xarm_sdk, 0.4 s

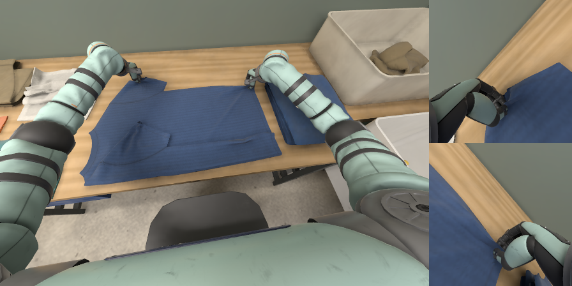R 627 -252 813, 0 0 -100, 100 0 0, 0, tips 14 39 99, 17 51 103, 3 51 102. L 722 237 812, 0 0 -100, -100 0 0, 0, tips 14 -39 99, 17 -51 103, 3 -52 103. Base. Head -9 54. Camera 159 -11 1291, 41 -9 -91, -15 -99 3
right.set_servo_cartesian([627.4, -252.4, 812.6, 180.0, 0.0, 89.9])
right.set_gripper_position(0)
right.move_thumb(14.2, 38.7, 99.1)
right.move_index(17.0, 50.8, 103.3)
right.move_middle(3.3, 50.8, 102.3)
left.set_servo_cartesian([721.5, 237.4, 812.1, 179.9, -0.2, -90.3])
left.set_gripper_position(0)
left.move_thumb(14.4, -39.4, 99.0)
left.move_index(17.3, -51.1, 103.4)
left.move_middle(3.4, -51.7, 102.7)
base.move(0.0, 0.0, 0.0)
head.move(-8.6, 54.5)

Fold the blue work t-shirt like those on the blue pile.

right.set_servo_cartesian([622.9, -251.7, 812.4, 180.0, 0.0, 89.9])
right.set_gripper_position(206)
right.move_thumb(13.2, 22.7, 104.1)
right.move_index(17.5, 54.7, 105.6)
right.move_middle(3.3, 54.5, 105.0)
left.set_servo_cartesian([716.7, 237.2, 811.4, 179.9, -0.2, -90.3])
left.set_gripper_position(150)
left.move_thumb(12.9, -24.8, 104.2)
left.move_index(17.5, -54.4, 104.6)
left.move_middle(3.4, -53.7, 104.7)
base.move(0.2, 0.0, 0.0)
head.move(-8.6, 54.4)
